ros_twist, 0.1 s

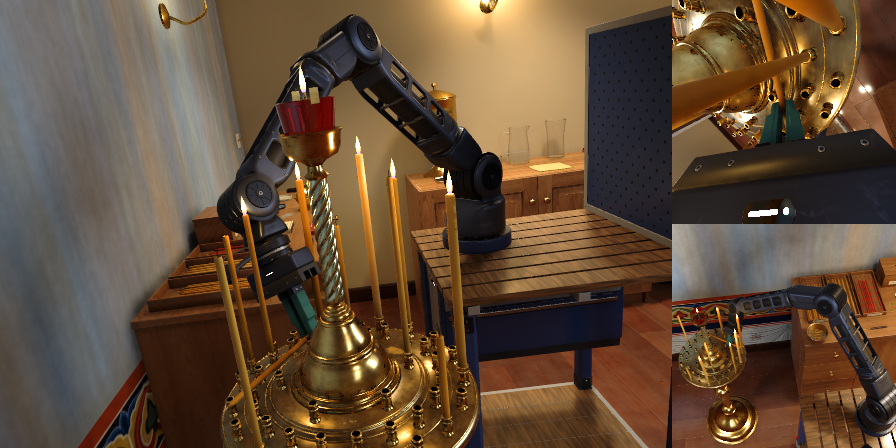R 596 603 130, -33 31 -89, 77 -47 -44, 7. Camera 508 1255 478, 3 -96 -27, -99 0 -14

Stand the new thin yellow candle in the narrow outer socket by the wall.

twist: {linear: {x: 0.002, y: -0.004, z: 0.005}, angular: {x: 0.00, y: 0.00, z: 0.00}}
gripper: {position: 0.000}
